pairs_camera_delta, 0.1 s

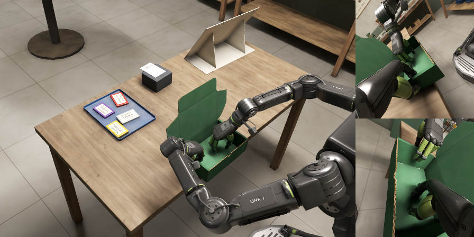R 192 126 1481, 3 71 70, -97 19 -15, 30, tips 15 25 125, 23 70 126, 6 69 125, -10 40 67, -21 39 60. L 67 180 1373, 2 66 75, -71 54 -45, 13, tips 16 -36 123, 23 -64 124, 7 -64 123, -11 -43 56, -22 -42 51. Base. Camera 1921, 5 -72 -69

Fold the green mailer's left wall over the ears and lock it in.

R: position x=+2 y=+3 z=+6 rotation rx=+0.4 ry=+0.7 rz=-0.5 grip=-1 thumb thumb_x=+0 thumb_y=+0 thumb_z=+0 index index_x=+0 index_y=-1 index_z=-1 middle middle_x=+0 middle_y=+0 middle_z=+0 ring ring_x=+0 ring_y=+0 ring_z=+0 little little_x=+1 little_y=+0 little_z=+0 | L: position x=+0 y=+8 z=+8 rotation rx=-7.1 ry=-5.1 rz=+4.9 grip=-13 thumb thumb_x=+4 thumb_y=-30 thumb_z=-15 index index_x=-2 index_y=+16 index_z=-5 middle middle_x=-1 middle_y=+15 middle_z=-6 ring ring_x=+0 ring_y=+0 ring_z=+0 little little_x=+0 little_y=+0 little_z=+0 | base forward=+0 left=+0 turn_left=+0.0
